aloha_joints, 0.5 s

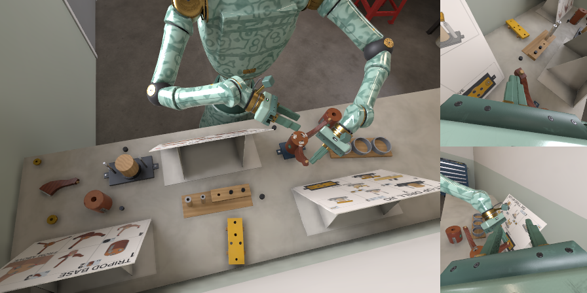R joints 58 33 -47 116 -141 47 -28, 550 -4 361, 56 81 -18, 78 -44 45, 50. L joints 79 39 -82 82 -94 44 -41, 624 105 170, 36 -66 -66, -87 -49 0, 0. Torso joints 305. Base. Camera 852 -331 966, -40 13 -91, 23 97 4
[1.372, 0.678, -1.433, 1.431, -1.644, 0.773, -0.718, 0.00, 1.013, 0.568, -0.813, 2.025, -2.457, 0.819, -0.483, 0.46, 0.305, 0.000, 0.000, 0.000]

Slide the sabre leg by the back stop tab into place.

[1.382, 0.566, -1.469, 1.504, -1.687, 0.792, -0.702, 0.01, 1.168, 0.643, -0.770, 1.901, -2.637, 1.239, -0.222, 0.46, 0.305, 0.000, 0.000, 0.000]
